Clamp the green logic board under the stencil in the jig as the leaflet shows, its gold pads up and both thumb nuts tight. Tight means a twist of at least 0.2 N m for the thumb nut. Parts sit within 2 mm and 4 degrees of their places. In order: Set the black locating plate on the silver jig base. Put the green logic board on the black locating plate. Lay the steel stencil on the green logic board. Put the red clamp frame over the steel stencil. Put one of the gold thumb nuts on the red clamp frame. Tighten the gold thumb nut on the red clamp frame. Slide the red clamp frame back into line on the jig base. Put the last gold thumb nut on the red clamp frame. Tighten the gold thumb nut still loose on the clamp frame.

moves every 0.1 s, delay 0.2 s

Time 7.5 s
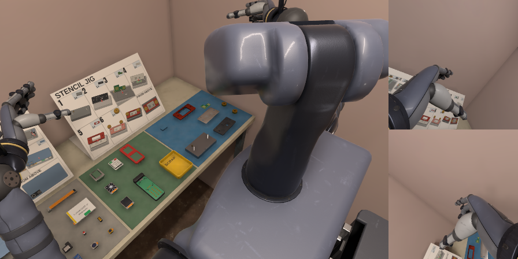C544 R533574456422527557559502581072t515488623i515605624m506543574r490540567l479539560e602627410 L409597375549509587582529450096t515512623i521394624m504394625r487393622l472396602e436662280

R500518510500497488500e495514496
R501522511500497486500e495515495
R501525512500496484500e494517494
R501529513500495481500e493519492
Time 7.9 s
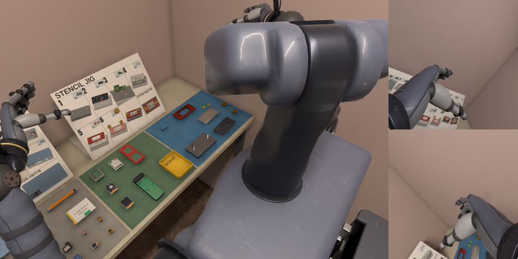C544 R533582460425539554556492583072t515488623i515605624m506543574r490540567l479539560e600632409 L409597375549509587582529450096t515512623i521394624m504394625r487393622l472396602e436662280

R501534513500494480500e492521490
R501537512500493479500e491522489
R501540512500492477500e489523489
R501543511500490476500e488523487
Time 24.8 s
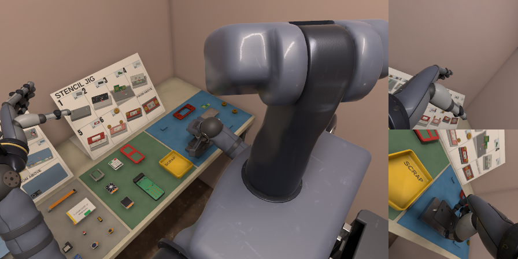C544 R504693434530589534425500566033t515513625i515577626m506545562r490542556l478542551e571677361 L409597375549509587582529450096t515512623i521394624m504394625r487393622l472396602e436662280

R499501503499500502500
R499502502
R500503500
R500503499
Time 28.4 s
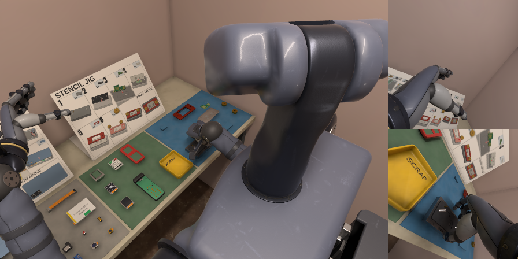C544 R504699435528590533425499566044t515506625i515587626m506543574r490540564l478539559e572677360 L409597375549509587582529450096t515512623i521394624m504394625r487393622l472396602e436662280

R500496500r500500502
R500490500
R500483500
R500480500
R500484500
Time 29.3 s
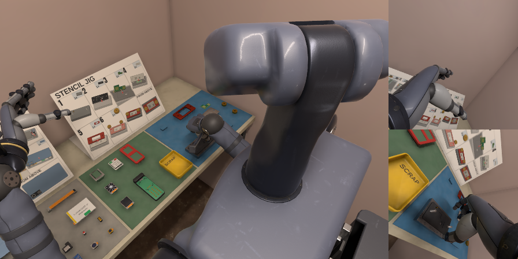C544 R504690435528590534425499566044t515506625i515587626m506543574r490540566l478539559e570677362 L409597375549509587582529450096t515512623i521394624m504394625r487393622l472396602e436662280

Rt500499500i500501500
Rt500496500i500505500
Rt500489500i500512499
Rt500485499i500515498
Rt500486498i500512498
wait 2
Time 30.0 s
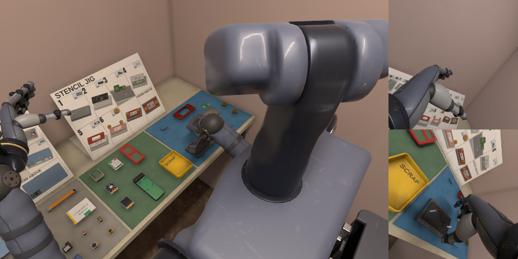C544 R504690435528590534425499566061t515496624i515599625m506543574r490540566l478539559e570677363 L409597375549509587582529450096t515512623i521394624m504394625r487393622l472396602e436662280

hold
hold
hold
R502500511498500502500t500511502i500488502
R503499525496501503500t500516501i500482498
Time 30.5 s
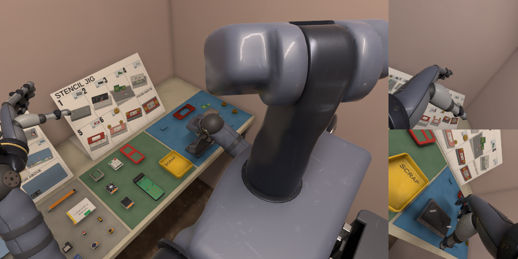C544 R504690435528590534425499566072t515488623i515605624m506543574r490540566l478539559e570677363 L409597375549509587582529450096t515512623i521394624m504394625r487393622l472396602e436662280

R505499539495501505500t500516497i500485496
R506500549493500507500t500512492i500488486
R507499553492500508500t501512484i501489485
R507499553492501508500t501509486i501490489
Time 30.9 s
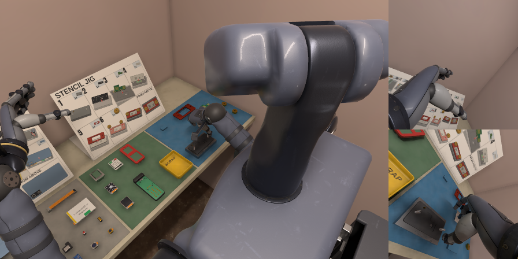C544 R505690448523593527425499567045t515505622i515587621m506543574r490540566l478539559e569675370 L409597375549509587582529450096t515512623i521394624m504394625r487393622l472396602e436662280

R506499552493501507500t500505491i501497495
R506499552493500507500t500504496i500498499
R507499552493500508500t499500501i500498500l501500500
R507500552493501508500t500503500i501495499m500500499r500500499l501500499
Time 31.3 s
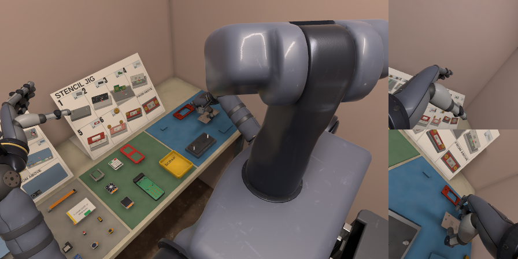C544 R508690471512598515426499567029t516516607i516576607m506543574r490540566l478539559e565669386 L409597375549509587582529450096t515512623i521394624m504394625r487393622l472396602e436662280

R507503552493501507500t500501500i500499500m500501500r500500501l501500500
R506507549494500506500t501502499i500501500
R504511536497500504500m500500501r500500501
R502513522
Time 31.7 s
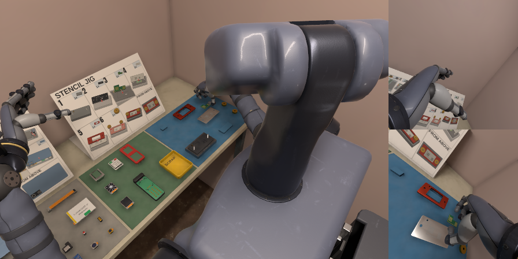C544 R510691494501600503427499568026t516518607i517573607m506544574r490540566l479539559e559658404 L409597375549509587582529450096t515512623i521394624m504394625r487393622l472396602e436662280

R501510511i500501500
R500505505
R500503502
hold
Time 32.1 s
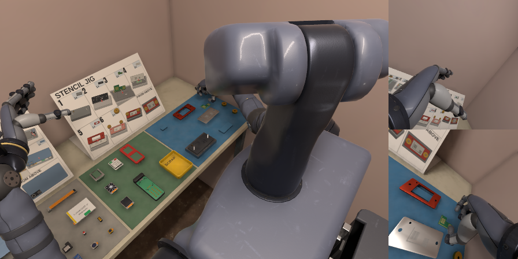C544 R511696503498600501427498568026t516519607i516575607m506544575r490540566l479539559e554650412 L409597375549509587582529450096t515512623i521394624m504394625r487393622l472396602e436662280

hold
hold
R500517499
R500533499
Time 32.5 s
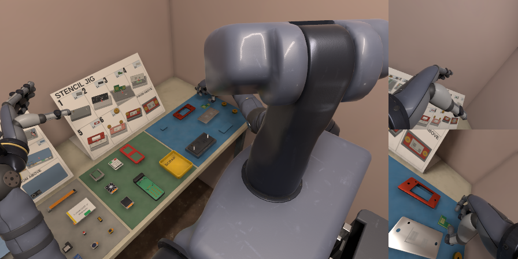C544 R511696503499600502427498568026t516519607i516575607m506544575r490540566l479539559e554649413 L409597375549509587582529450096t515512623i521394624m504394625r487393622l472396602e436662280

R499529499
R500515501
R500506500
R500502499
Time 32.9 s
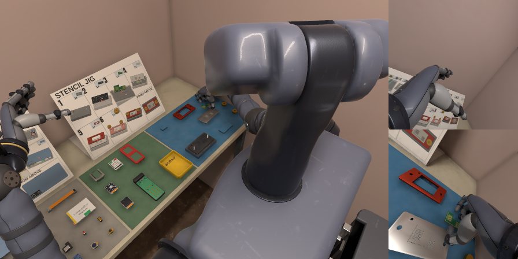C544 R511707503499600501427498568026t516519607i516575607m506544575r490540566l479539559e552649412 L409597375549509587582529450096t515512623i521394624m504394625r487393622l472396602e436662280

hold
R500501500
Rt500504500i500496500
Rt501505500
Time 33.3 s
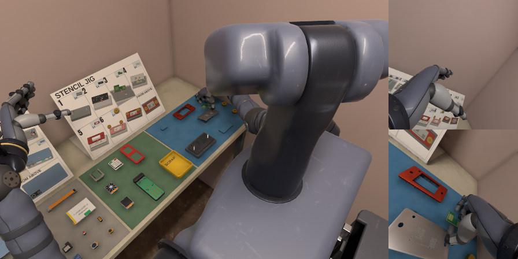C544 R511708503499600502427498568026t516519607i516575607m506544575r490540566l479539559e552649412 L409597375549509587582529450096t515512623i521394624m504394625r487393622l472396602e436662280

Ri501495500
Ri501495500
Ri500495500
Rt500502500i500495500
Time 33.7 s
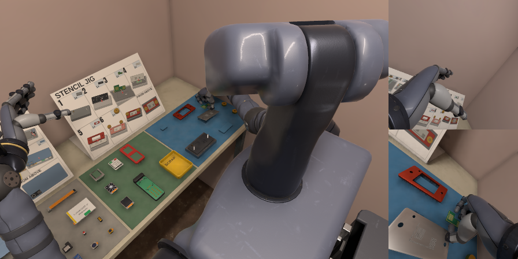C544 R511708503499600501427498568019t517523606i517570607m506544575r490540566l479539559e551649413 L409597375549509587582529450096t515512623i521394624m504394625r487393622l472396602e436662280

Rt500503500i500495500
Rt501504500i500501500
Rt500501499i500499499r500500499
Rt500503498i500496498m500500497r500500497l500500499
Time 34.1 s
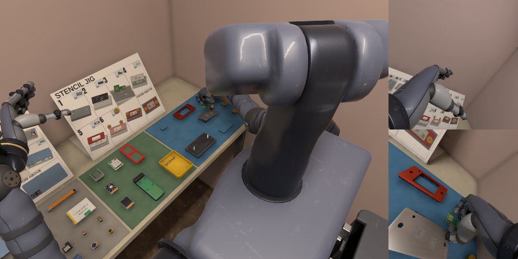C544 R511708503499600502427498568015t517524607i517566608m506543574r490540566l479539559e552649413 L409597375549509587582529450096t515512623i521394624m504394625r487393622l472396602e436662280

Ri501495499l500500497
Rt500503499m500500497r500500497
Rt500503499i500496499m500500497r500500497l500500498
Rt500503500i500497500m500500497r500500497l500500498
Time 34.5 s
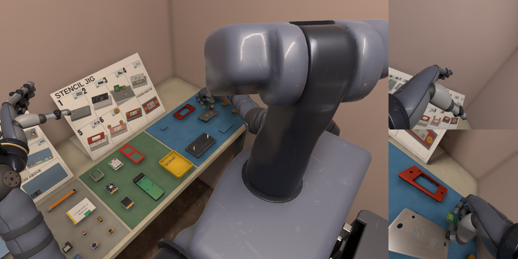C544 R511708503499600502427498568012t517527606i518563607m506543572r490540564l479539557e552649413 L409597375549509587582529450096t515512623i521394624m504394625r487393622l472396602e436662280

Rm500500497r500500497l501501498
Rt501503500i500498500m500500497r500500497l501501498
Rt501503500i500497500m500500497r500501498l500501498
Rt501502500i500499500m500500499l500500499
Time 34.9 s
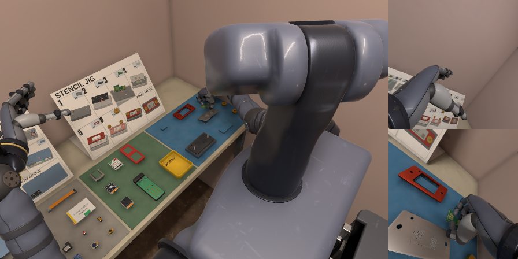C544 R511708503499600502427498568007t517530605i518560606m506543568r490540560l479540555e552649413 L409597375549509587582529450096t515512623i521394624m504394625r487393622l472396602e436662280

R500499500t500498501i499504501m500500502r500500502l500500502
R500498500t500494502i499509501m500498504r500500504l501498503
R500497500t500493502i499509501m500500507l500499506
R500496500t499495500m500501506r500500502
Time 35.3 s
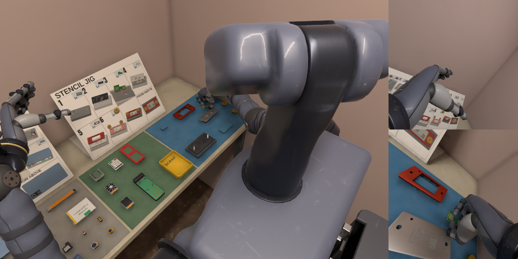C544 R511708503499600502427498568007t518531606i518561607m506543567r490540560l479540555e552649413 L409597375549509587582529450096t515512623i521394624m504394625r487393622l472396602e436662280

R500495500r500500502l500500502
R501495500r500500502l500500501
R501495500i500501500r500500502
R501495501r500500502
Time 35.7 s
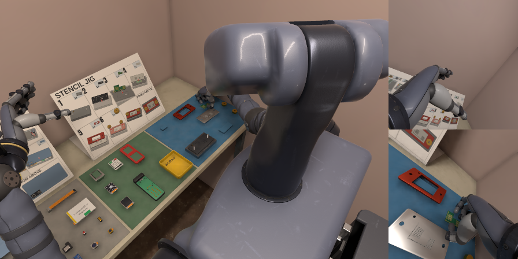C544 R511706503499600502427498568017t517524606i517568608m506544574r490540564l478539559e552649412 L409597375549509587582529450096t515512623i521394624m504394625r487393622l472396602e436662280

R503495503500499500500
R506496505500498500500
R509498507500497500500
R508499506500497500500
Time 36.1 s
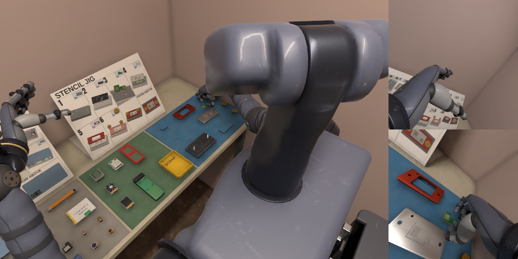C544 R512704504499600502426498567017t517524606i517569608m506544574r490540566l478539560e552649413 L409597375549509587582529450096t515512623i521394624m504394625r487393622l472396602e436662280

R505499504
R503500502
hold
hold
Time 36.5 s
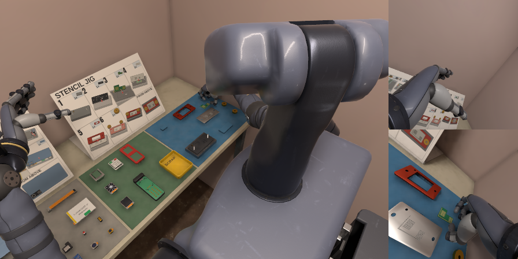C544 R515704506499600501424498565017t517524606i517569608m506544574r490540566l478539560e553645416 L409597375549509587582529450096t515512623i521394624m504394625r487393622l472396602e436662280

R500502501
R500506501500499500500
R500508500
R500508499
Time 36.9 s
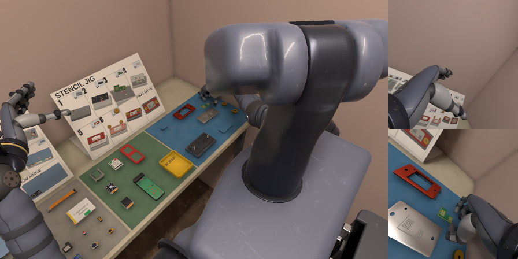C544 R515704507499600501424498565017t517524606i517569608m506544574r490540566l478539560e552644416 L409597375549509587582529450096t515512623i521394624m504394625r487393622l472396602e436662280

R500506500
R500504500
R500502500
R500502500
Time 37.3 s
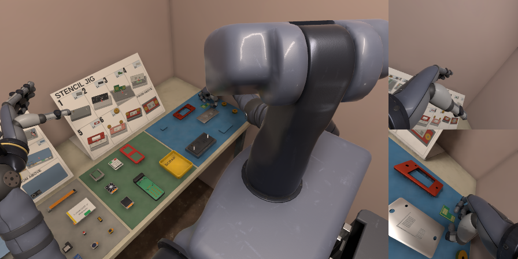C544 R515708507499600501423498564017t517524606i517569608m506544574r490540566l478539560e551643417 L409597375549509587582529450096t515512623i521394624m504394625r487393622l472396602e436662280

R500501500
hold
Rt501504500i500496500
Rt501505500i500495500
hold
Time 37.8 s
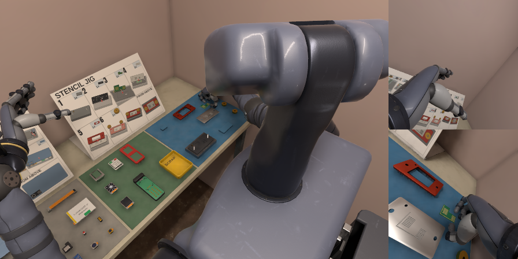C544 R515708507499600502423498564017t517524606i517569608m506544574r490540566l478539560e551642418 L409597375549509587582529450096t515512623i521394624m504394625r487393622l472396602e436662280

Ri500495500
Ri501495500
Rt500502500i501495500
Rt500503500i501495500
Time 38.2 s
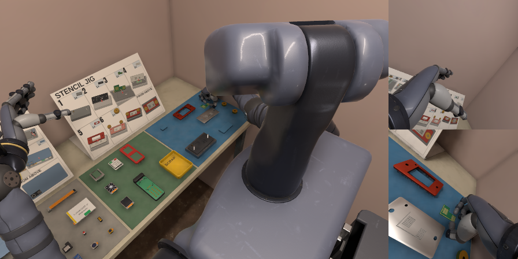C544 R515708507499600502423498564010t518529606i518564608m506544574r490540566l478539560e551643417 L409597375549509587582529450096t515512623i521394624m504394625r487393622l472396602e436662280

Rt500504500i500495500
Rt500500499i500499499
Rt500503498i500497498m500500497r500500498l501500498
Rr500500497
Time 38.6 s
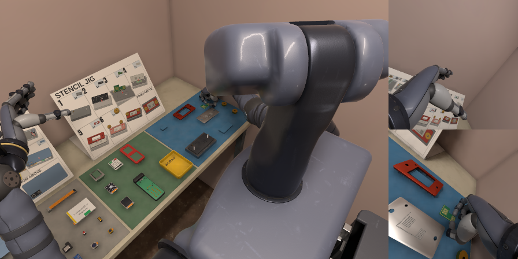C544 R515708507499600502423498564007t517530607i518560608m506544574r490540566l478539560e551643417 L409597375549509587582529450096t515512623i521394624m504394625r487393622l472396602e436662280

Rt501504498i501495498m500500497l501500497
Rt500503498m500500497r500500497
Rm500500497r500500497l500500498
Rm500500497r500500497l500500498
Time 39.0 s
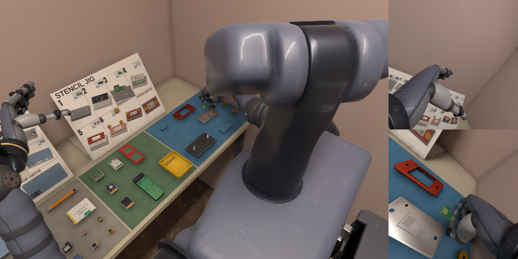C544 R515708507499600502423498564006t518531607i518561608m506544571r490540563l479539558e551643417 L409597375549509587582529450096t515512623i521394624m504394625r487393622l472396602e436662280

hold
R500499500m500500497r500501498l500501498
R500496500
R500493500
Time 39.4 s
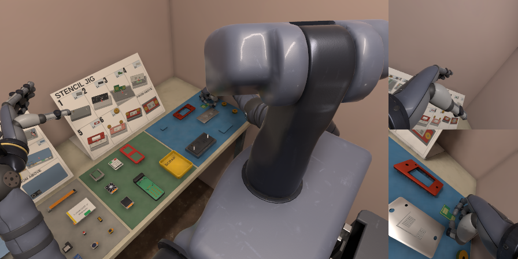C544 R515708507499600502423498564006t518531607i518561608m506544567r491540560l479539555e551643417 L409597375549509587582529450096t515512623i521394624m504394625r487393622l472396602e436662280

R500489500m500501499r499501498l500501498
R500482500
R500476498
R499469491
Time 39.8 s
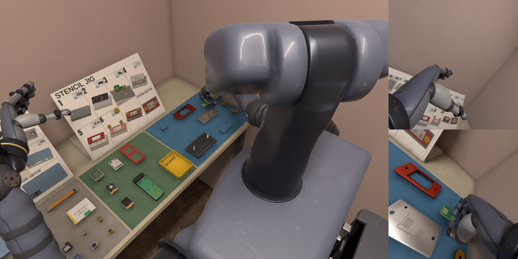C544 R515704507499600502423498564007t518531607i518561608m506544565r490541558l479541553e552644417 L409597375549509587582529450096t515512623i521394624m504394625r487393622l472396602e436662280

R498466480499499500500
R497478466e515527476
R495492455
R495499450
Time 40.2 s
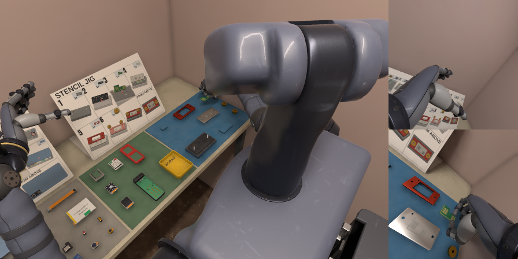C544 R515691501499600502423498564007t518531607i518561608m506545565r490542557l478541552e557649413 L409597375549509586582529450096t515512623i521394624m504394625r487393622l472396602e436662280

R495500450500499500500
R495501450
R495501450
R494501450
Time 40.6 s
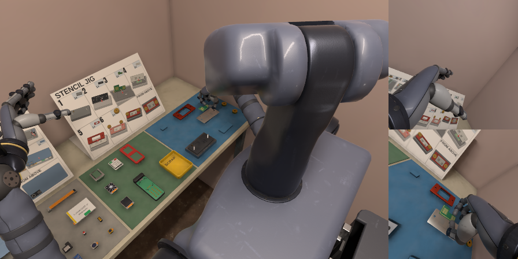C544 R513690479499600502422498563007t518531607i518561608m506545565r490542557l478541552e565663398 L409597375549509586582529450096t515512623i521394624m504394625r487393622l472396602e436662280

R494501450499499500500
R495501450e506514465
R495502451
R495509455499499500500
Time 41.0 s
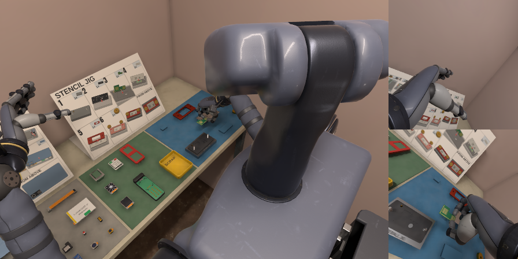C544 R510690457499600502422498563007t518531607i518561608m506545565r490542557l478541552e570671382 L409597375549509586582529450096t515512623i521394624m504394625r487393622l472396602e436662280

R496517461
R497522477
R499521492
R500515500
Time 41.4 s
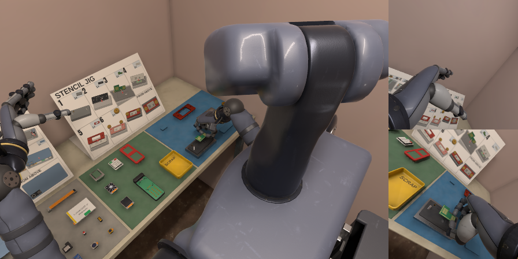C544 R508695438499600502421498562007t518531607i518561608m506545565r490542557l478541552e573675366 L409597375549509586582529450096t515512623i521394624m504394625r487393622l472396602e436662280

R500509501
hold
hold
hold
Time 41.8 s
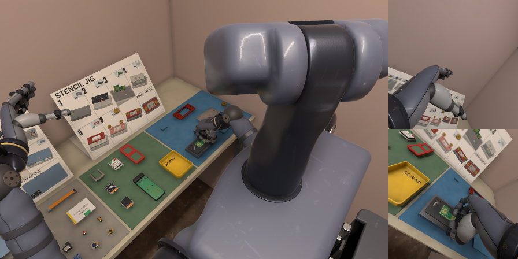C544 R508701438499600501421498562007t518531607i518561608m506545565r490542557l478541552e574676363 L409597375549509587582529450096t515512623i521394624m504394625r487393622l472396602e436662280

hold
R500500500
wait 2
R500500500500499500500
hold
R500501500500499500500t498502499i501494497r500501500
hold
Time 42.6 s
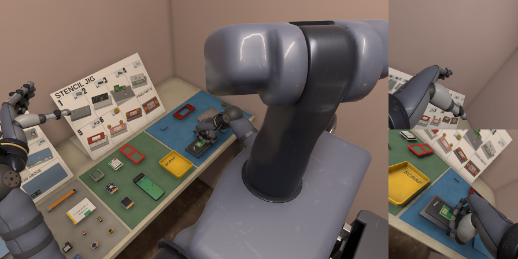C544 R508701437499600501421498561007t518531607i518561608m506545565r490542557l478541552e574676363 L409597375549509587582529450096t515512623i521394624m504394625r487393622l472396602e436662280

R501501500
R501502500
R500502500
hold
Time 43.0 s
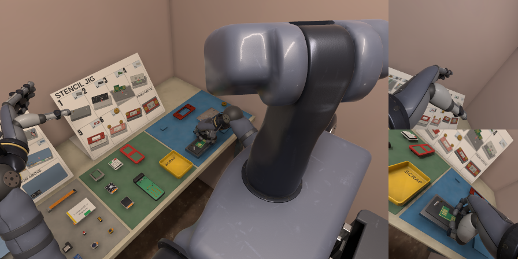C544 R508701437499600501420498561007t517531607i518560608m506545565r490542557l478541552e574676363 L409597375549509587582529450096t515512623i521394624m504394625r487393622l472396602e436662280

R500501500
hold
hold
Rt501503497
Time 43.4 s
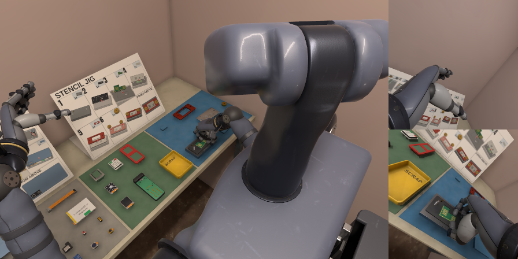C544 R508702438499600501420498561007t516531607i518560608m506545565r490542557l478541552e574676363 L409597375549509587582529450096t515512623i521394624m504394625r487393622l472396602e436662280

hold
hold
R500500500500502500500
R500500500500504500500
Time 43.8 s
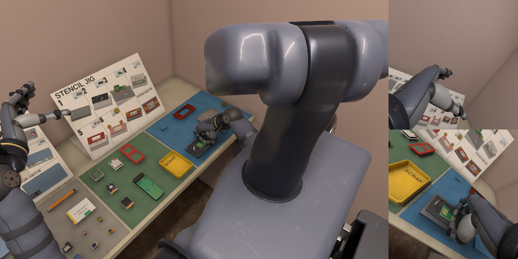C544 R508702437499600501421498561007t517531607i518561608m506545565r490542557l478541552e574676363 L409597375549509587582529450096t515512623i521394624m504394625r487393622l472396602e436662280

R499500500500504500500
R499500500500505500500
R499500499500505500500
R500500500500504500500e501500498
